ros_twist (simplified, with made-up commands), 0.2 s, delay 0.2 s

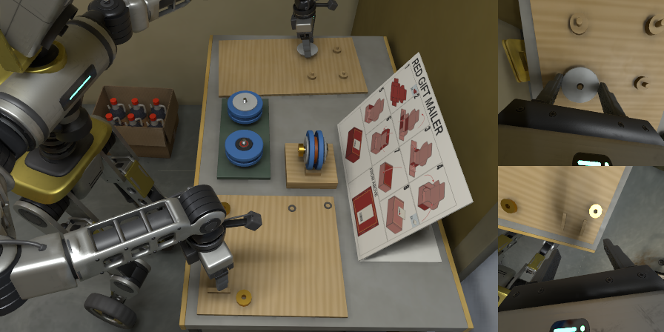R 481 -198 142, 0 0 -100, 76 -65 0, 81. L 451 657 32, 21 4 -98, 17 -99 0, 67. Base. Camera 665 -483 909, -21 56 -80, 94 35 0

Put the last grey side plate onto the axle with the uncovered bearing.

right_twist: {linear: {x: 0.000, y: 0.000, z: 0.000}, angular: {x: 0.00, y: 0.00, z: 0.00}}
right_gripper: {position: 0.081}
left_twist: {linear: {x: -0.007, y: -0.035, z: 0.111}, angular: {x: 0.00, y: 0.00, z: 0.00}}
left_gripper: {position: 0.062}
cmd_vel: {linear: {x: 0.000, y: 0.000}, angular: {z: 0.00}}
